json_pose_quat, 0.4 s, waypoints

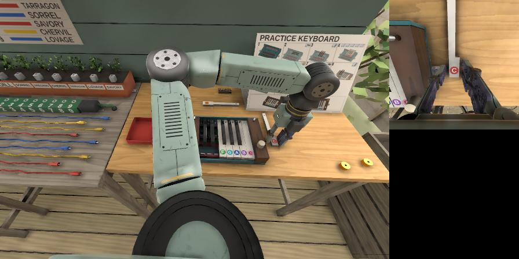R 572 -284 26, 0 0 -100, 0 -100 0, 35. Base. Camera 231 3 496, 62 2 -78, 4 -100 0
{"arm": {"position": [0.572, -0.284, 0.026], "rotation": [0.002, -1.000, 0.001, -0.001], "gripper": 0.035}, "base": [0.000, 0.000, 0.000]}

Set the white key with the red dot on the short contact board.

{"arm": {"position": [0.572, -0.283, 0.026], "gripper": 0.000}}
